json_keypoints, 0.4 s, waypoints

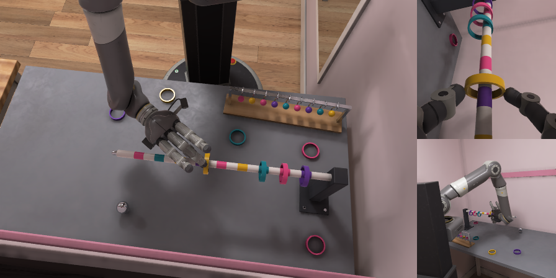R 623 -162 1004, 78 61 -14, 24 -9 97, 51, tips 0 -41 176, 30 108 170, 0 34 178, -30 110 169. Base. Camera 881 -191 1784, -37 7 -92, 20 98 0
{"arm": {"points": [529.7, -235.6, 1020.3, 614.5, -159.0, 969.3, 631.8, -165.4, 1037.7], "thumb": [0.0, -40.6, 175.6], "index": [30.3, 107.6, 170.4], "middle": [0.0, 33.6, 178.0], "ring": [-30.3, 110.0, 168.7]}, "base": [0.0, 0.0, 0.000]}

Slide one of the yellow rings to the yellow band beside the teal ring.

{"arm": {"points": [553.0, -155.0, 1012.7, 639.5, -79.0, 968.9, 653.2, -84.1, 1023.0], "thumb": [0.0, -36.6, 174.9], "index": [30.3, 113.4, 165.8], "middle": [0.0, 28.1, 176.5], "ring": [-30.3, 110.0, 168.8]}}
